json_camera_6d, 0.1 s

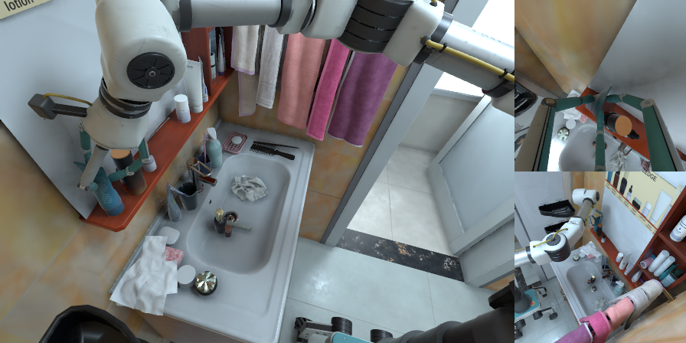R -284 8 476, -56 49 67, 15 -74 66, 27, tips 0 -20 199, 17 10 200, -17 10 199. Base. Camera 895, 6 -66 -75
{"arm": {"position": [-0.284, 0.008, 0.476], "rotation": [-0.817, -0.465, -0.341, 0.146, -0.739, 0.658], "gripper": 0.027, "thumb": [0.000, -0.020, 0.199], "index": [0.017, 0.010, 0.200], "middle": [-0.017, 0.010, 0.199]}, "base": [0.000, 0.000, 0.000]}

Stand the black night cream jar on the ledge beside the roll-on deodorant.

{"arm": {"position": [-0.284, 0.008, 0.474], "rotation": [-0.817, -0.465, -0.341, 0.146, -0.739, 0.658], "gripper": 0.028, "thumb": [0.000, -0.021, 0.199], "index": [0.017, 0.010, 0.199], "middle": [-0.018, 0.010, 0.199]}, "base": [0.000, 0.000, 0.000]}
